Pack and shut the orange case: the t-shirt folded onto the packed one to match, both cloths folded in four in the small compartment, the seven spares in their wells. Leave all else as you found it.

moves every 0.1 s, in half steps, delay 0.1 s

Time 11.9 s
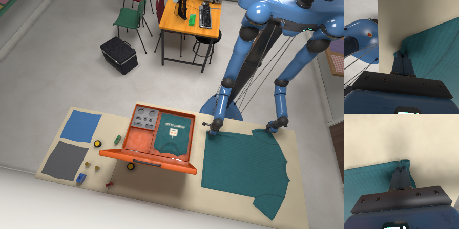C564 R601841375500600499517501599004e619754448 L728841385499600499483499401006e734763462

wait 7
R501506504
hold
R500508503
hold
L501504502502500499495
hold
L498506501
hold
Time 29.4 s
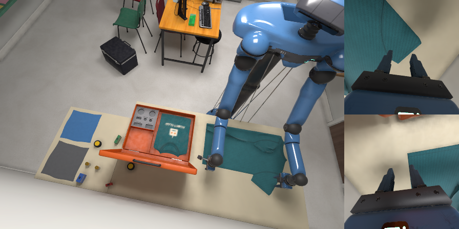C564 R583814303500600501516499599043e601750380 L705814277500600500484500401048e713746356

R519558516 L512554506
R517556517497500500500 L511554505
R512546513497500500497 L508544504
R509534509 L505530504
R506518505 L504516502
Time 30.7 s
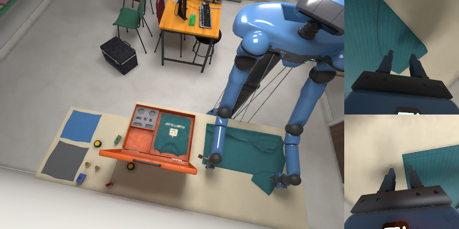C564 R587828307500600500516500599037e603752384 L708827278500600500483500401045e714745354

Re501520504 Le501524509
Re501526504 L501498502e500530510
Re501526504 Le500530507
R500498500e501530504 Le500534507
Re501534504 Le500536507
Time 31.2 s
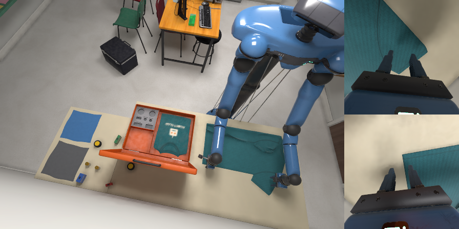C564 R587828307500600500516500599037e603757385 L708827278500600500483500401045e714751356

Re501538502 Le499540506
Re501540502 Le499542506
Re501540502 Le501544504
Re500540500 Le500542503
Re500540497 Le498542501
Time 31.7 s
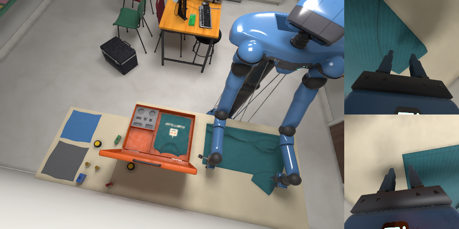C564 R587828307500600500516500599037e603770386 L708827278500600500483500401045e714764358

Re500540497 Le500540500
Re499538496 Le499540498
Re499538496 Le499538498
Re499538496 Le499538496
Re500538493 Le499538496
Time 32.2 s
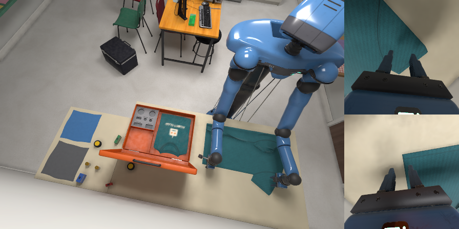C564 R587828307500600500516500599037e603781385 L708827278500600500483500401045e714775358

R500500500e500536493 Le499536496
Re500532493 L500500500e499532496
Re500526493 Le499526496
Re498520494 Le499520496
Re499516496 L500500500e499516496
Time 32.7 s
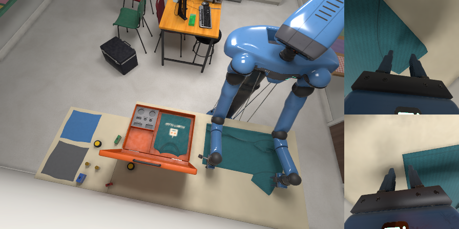C564 R587828307500600500516500599037e603788383 L708827278500600500483500401045e714783357

Re499514496 Le499514498
R500502500
hold
hold
hold
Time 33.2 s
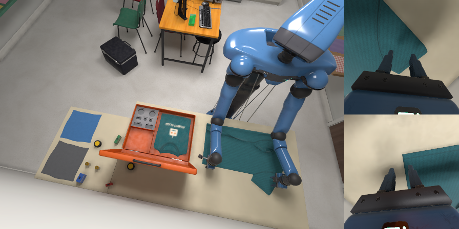C564 R587828307500600500516500599037e603791383 L708827278500600500483500401045e714785356

R499504506501500502500 L497502490
R500508510503500500500 L497502475
R499510513504500499500 L494504465502500499500
R499514516504500499497 L494508458
R499520516504500499500 L493514453502500499500
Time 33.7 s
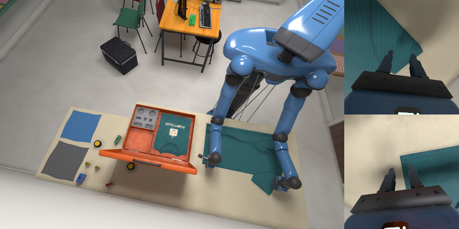C564 R587830310500600503516497599037e603792384 L707828271500600501483501401045e713780349

R498522514504500499500 L493518453
R500524510504500499500 L493522460502500499500
R501524504 L494526468503498500500
R501522502503500500500 L495528476
R500520503 L498530484502500499500
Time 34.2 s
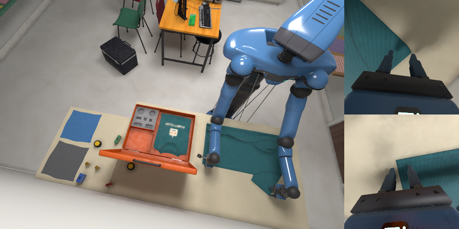C564 R587837312501600506516494598034e603792385 L705835261501600504484504401045e712767337

R500516503 L500530490
R500514503 L500522493
L499512498
hold
hold
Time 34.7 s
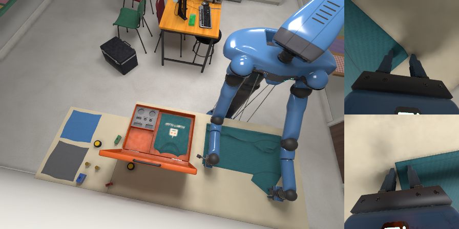C564 R587840312501600507516493598034e603793386 L705840259501600505484505401045e711762334

hold
R500500500
R500502500 L500502500
R500506500 L500506500
R500506500 L500506500
R501506502 L500506500
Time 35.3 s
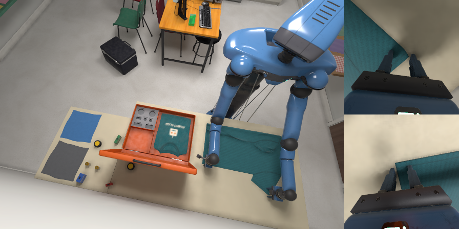C564 R587841312501600506516494598034e603793386 L705841259501600505484505401045e711761333

R501506502 L501506502
R501506502 L501506502
R500506500
R500508500502500499497 L501506502502500499495
R500508503
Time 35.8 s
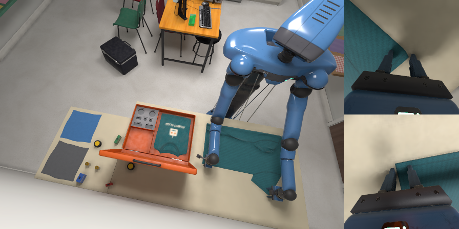C564 R587842312501600506516494598033e603793386 L705841259501600504484504401046e711760333

R500508503503500500493 L501508504503500500489
R501508504 L502508506
R502506506502500499490 L503508508500500500493
L501508509
R502506506501500502495 L501508509500500500496
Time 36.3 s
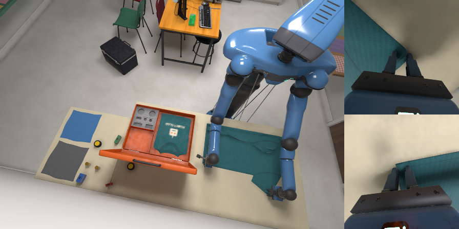C564 R587842313501600506516493598023e603793386 L705841260501600505484505401028e712763334

hold
R500508503500500500497 L501508504502500499495
R501508504 L502508506
R501506504502500499496 L502508506500500500495
L500508507
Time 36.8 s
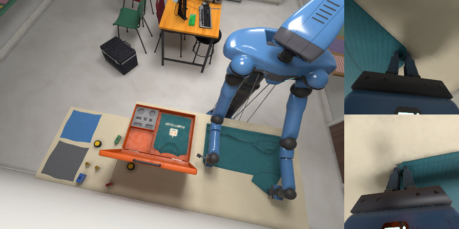C564 R587842314501600507516493598011e603793387 L705841261501600505484505401014e712765336

R500508503500500500497 L501510504500500500495
L502510506
R500508503500500500497 L501508504500500500497
L501508504
R501506504 L501508504
